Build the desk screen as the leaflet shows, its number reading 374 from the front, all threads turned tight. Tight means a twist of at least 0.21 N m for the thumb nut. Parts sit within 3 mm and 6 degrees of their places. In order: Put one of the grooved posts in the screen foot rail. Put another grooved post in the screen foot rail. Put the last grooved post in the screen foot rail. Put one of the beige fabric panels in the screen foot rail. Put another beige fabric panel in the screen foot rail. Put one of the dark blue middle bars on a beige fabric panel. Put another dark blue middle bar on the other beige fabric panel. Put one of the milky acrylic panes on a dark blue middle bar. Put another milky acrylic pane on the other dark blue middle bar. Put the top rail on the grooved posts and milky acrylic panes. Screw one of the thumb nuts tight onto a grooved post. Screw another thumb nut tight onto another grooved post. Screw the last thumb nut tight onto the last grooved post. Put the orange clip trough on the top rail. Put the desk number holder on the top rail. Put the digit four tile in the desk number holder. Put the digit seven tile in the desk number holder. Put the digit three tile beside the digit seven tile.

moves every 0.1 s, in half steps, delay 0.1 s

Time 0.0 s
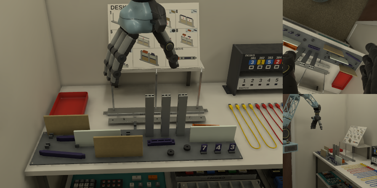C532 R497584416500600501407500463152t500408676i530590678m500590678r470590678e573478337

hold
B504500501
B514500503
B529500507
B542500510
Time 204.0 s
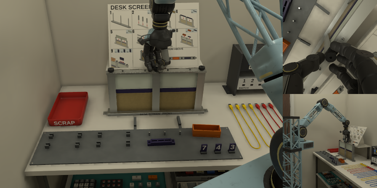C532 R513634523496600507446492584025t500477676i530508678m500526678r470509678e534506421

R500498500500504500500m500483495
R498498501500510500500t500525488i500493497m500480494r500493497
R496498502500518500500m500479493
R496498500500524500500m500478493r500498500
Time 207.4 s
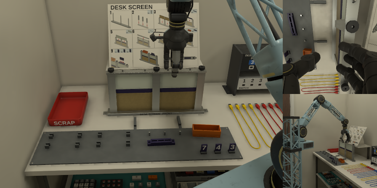C532 R532632509500600507503493600058t500463676i530531678m500545678r470531678e534497410

R570562449497504499500t500495500m500503500
R566566451t500499500
R562572452m500498500
R558576452498502501500m500497500e519514525
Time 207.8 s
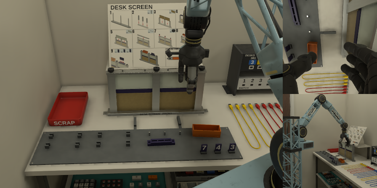C532 R547645499500600506506494600070t500457676i530540678m500550678r470540678e540496412

R552580452m500497500e519518529
R548580454500502500500m500497500
R544580456500502500500m500497500
R536578457m500497500
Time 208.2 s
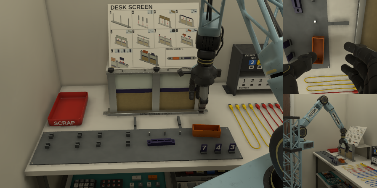C532 R559664488500600506507494600066t500457676i530540678m500547678r470540678e546500420

R528568462500502500500m500496500
R521554467
R513536475498502501500m500496500
R508524482
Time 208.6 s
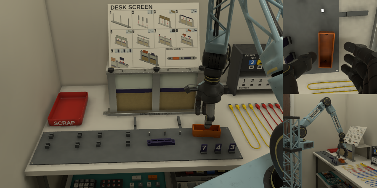C532 R563676482500600505508495600063t500457676i530540678m500544678r470540678e550504425

R502512490
hold
Rm500499500
hold
R500502500t500502500i500498500m500498500r500498500
R500516500t500501500i500500501m500499500r500499500
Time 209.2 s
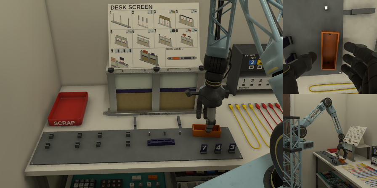C532 R564678480500600505509495600060t500457676i530540678m500541678r470540678e552506427

R500532500t500507499i500497500m500496499r500496499
R500538500t500502500i500499500m500498500r500498500
R500534500t500502500i500498500m500498500
R500520500502500499500t500509498i500494499m500495499r500495499
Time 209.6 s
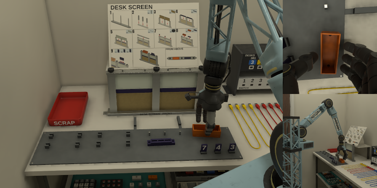C532 R564683480500600505509495600054t500461676i530538678m500539678r470538678e552509430

Rt500501500i500498500m500499500r500499500
Rt500499500m500499500
hold
Rt500501500i500498500m500499500r500499500
